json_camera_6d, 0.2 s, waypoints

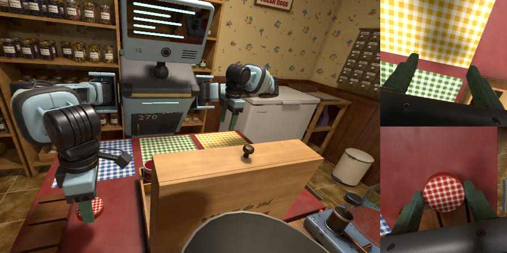R -232 183 425, -10 89 45, 33 46 -82, 57. L 157 -13 785, -12 89 45, 34 46 -82, 70. Base. Camera 468, 11 -89 -45
{"right": {"position": [-0.232, 0.183, 0.425], "rotation": [0.937, -0.067, 0.343, 0.334, 0.457, -0.824], "gripper": 0.057}, "left": {"position": [0.157, -0.013, 0.785], "rotation": [0.934, -0.053, 0.353, 0.337, 0.461, -0.821], "gripper": 0.070}, "base": [0.000, 0.000, 0.000]}

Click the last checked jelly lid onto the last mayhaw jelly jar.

{"right": {"position": [-0.213, 0.148, 0.437], "rotation": [0.937, -0.067, 0.343, 0.334, 0.460, -0.823], "gripper": 0.047}, "left": {"position": [0.157, -0.013, 0.785], "rotation": [0.934, -0.053, 0.354, 0.337, 0.464, -0.819], "gripper": 0.070}, "base": [0.000, 0.000, 0.000]}
